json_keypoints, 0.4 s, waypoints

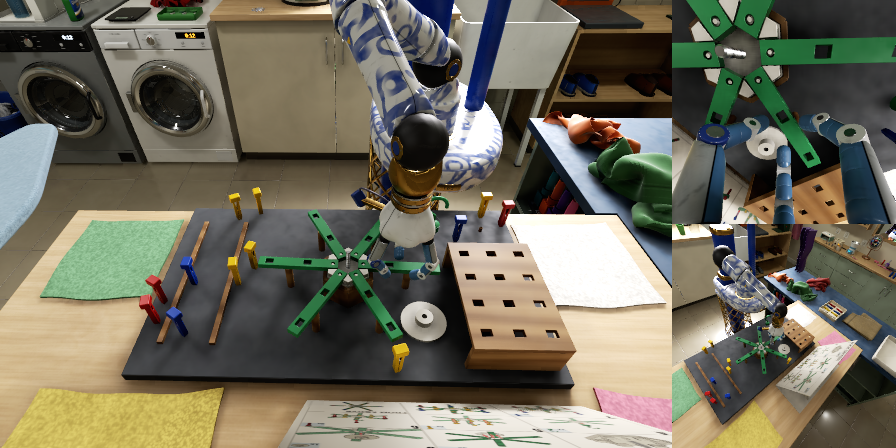R 522 -115 93, -1 0 -100, -45 89 0, 40, tips 0 -28 147, 24 14 147, -24 13 147. Base. Camera 965 -214 614, -73 -2 -69, -2 100 -1
{"arm": {"points": [522.5, -115.1, 212.5, 535.0, -142.0, 92.5, 508.2, -88.6, 92.6], "thumb": [0.0, -28.0, 146.8], "index": [24.3, 14.0, 146.7], "middle": [-24.0, 13.5, 146.6]}, "base": [0.0, 0.0, 0.000]}

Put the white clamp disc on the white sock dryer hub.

{"arm": {"points": [555.9, -93.3, 232.5, 559.0, -124.1, 112.5, 551.2, -62.5, 112.6], "thumb": [0.0, -28.9, 146.8], "index": [25.5, 14.1, 146.7], "middle": [-25.2, 14.7, 146.5]}, "base": [0.0, 0.2, 0.000]}
